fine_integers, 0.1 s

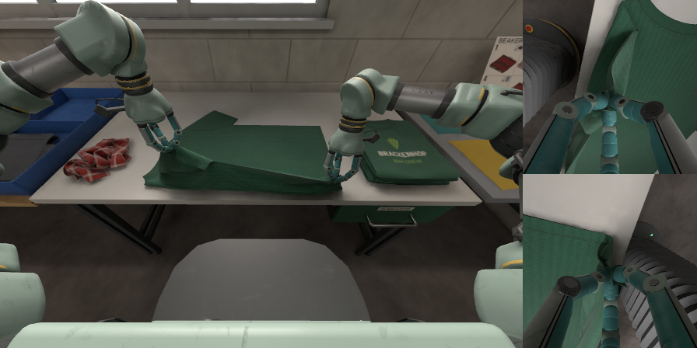R 451 -231 888, -26 1 -97, -93 25 25, 2, tips 0 -6 147, 9 6 147, -8 6 146. L 480 259 987, 0 1 -100, 68 74 0, 2, tips 0 7 147, 7 -6 147, -9 -6 147. Base. Head 0 49. Camera 104 0 1297, 66 0 -75, 0 -100 0
45139,-23052,88808,17911,-23177,-2420,163,0,-569,14680,909,619,14659,-750,623,14618,47965,25899,98699,-11374,-29231,-91,237,0,736,14692,742,-630,14686,-857,-601,14662,0,0,0,2,8497

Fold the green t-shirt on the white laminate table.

43768,-23092,88802,17901,-23181,-2428,4785,0,2815,11964,-2961,-1672,10701,2948,-1690,10703,46647,25914,98775,-11374,-29230,-82,4741,0,-2745,12028,-2974,1724,10648,2867,1711,10732,813,0,-2,8,8496
